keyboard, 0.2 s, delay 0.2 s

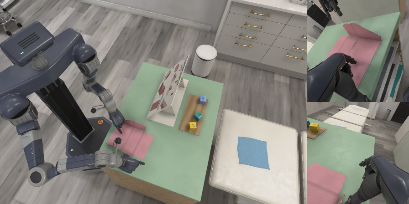R -89 1109 291, 12 91 39, 91 5 -40, 71, tips 15 -12 123, 15 104 124, 6 43 74, -10 40 66, -22 39 59. L -222 1194 535, -3 100 4, -56 -5 83, 71, tips 15 12 123, 15 -104 124, 6 -44 74, -10 -40 66, -22 -39 60. Base. Camera 1209, 1 86 52, 100 -2 0

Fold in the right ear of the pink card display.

R> f1 s5 L> s5 x17 index 0 2 1
